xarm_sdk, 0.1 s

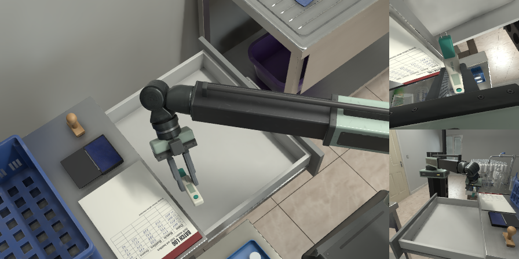R 503 582 227, -67 15 -73, -22 -98 -1, 27. Camera -2 875 1483, 43 -28 -86, -61 -79 -5
arm.set_servo_cartesian([502.8, 582.0, 226.7, -179.6, 43.1, -12.2])
arm.set_gripper_position(209)

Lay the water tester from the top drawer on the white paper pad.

arm.set_servo_cartesian([501.9, 634.5, 235.1, -179.3, 45.8, -16.1])
arm.set_gripper_position(0)
